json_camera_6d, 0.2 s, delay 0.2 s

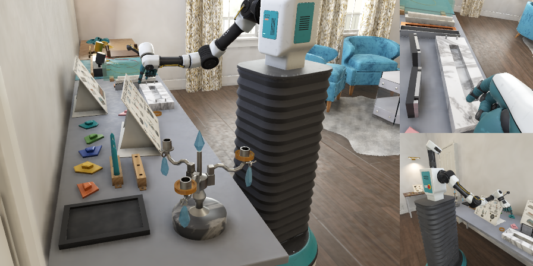R -309 -295 1912, -33 80 49, 31 -40 86, 47, tips 15 4 125, 15 89 126, 6 44 74, -10 40 66, -21 39 59. Base. Camera 697, 0 -92 -40
{"arm": {"position": [-0.309, -0.295, 1.912], "rotation": [-0.891, -0.440, 0.117, 0.311, -0.400, 0.862], "gripper": 0.047, "thumb": [0.015, 0.004, 0.125], "index": [0.015, 0.089, 0.126], "middle": [0.006, 0.044, 0.074], "ring": [-0.010, 0.040, 0.066], "little": [-0.021, 0.039, 0.059]}, "base": [0.000, 0.000, 0.000]}

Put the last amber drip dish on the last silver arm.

{"arm": {"position": [-0.262, -0.201, 1.927], "rotation": [-0.880, -0.458, 0.124, 0.323, -0.388, 0.863], "gripper": 0.048, "thumb": [0.015, 0.004, 0.124], "index": [0.015, 0.089, 0.126], "middle": [0.006, 0.044, 0.074], "ring": [-0.010, 0.040, 0.066], "little": [-0.021, 0.039, 0.059]}, "base": [0.000, 0.000, 0.000]}
